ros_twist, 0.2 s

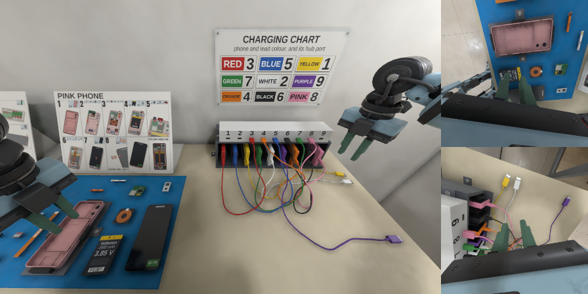R 551 -378 150, -1 0 -100, -88 -48 1, 25. L 364 320 127, 0 0 -100, 94 -34 0, 21. Base. Head 0 37. Camera 217 0 426, 80 0 -61, 0 -100 0

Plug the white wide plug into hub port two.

right_twist: {linear: {x: 0.005, y: -0.114, z: -0.105}, angular: {x: -0.04, y: -0.01, z: -0.74}}
right_gripper: {position: 0.025}
left_twist: {linear: {x: 0.000, y: 0.000, z: 0.000}, angular: {x: 0.00, y: 0.00, z: 0.00}}
left_gripper: {position: 0.021}
cmd_vel: {linear: {x: 0.000, y: 0.000}, angular: {z: 0.00}}
head: {pan: 0.00, tilt: 0.00}
